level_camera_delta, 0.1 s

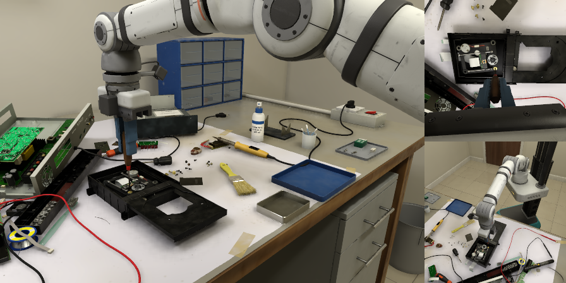R -171 240 642, 0 100 1, 76 1 -65, 15. Camera 363, 0 33 94, 100 -1 0

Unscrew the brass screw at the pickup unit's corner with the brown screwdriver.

R499504501500439499491
